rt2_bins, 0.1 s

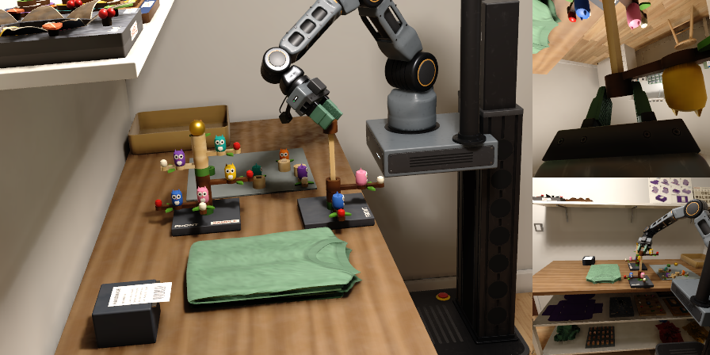R 336 372 1074, -64 41 -65, -54 -84 -1, 34. Base. Camera 525 2159 1594, -1 -94 -34, -100 4 -8

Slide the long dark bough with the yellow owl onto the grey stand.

0 128 128 124 128 128 128 186 128 128 128
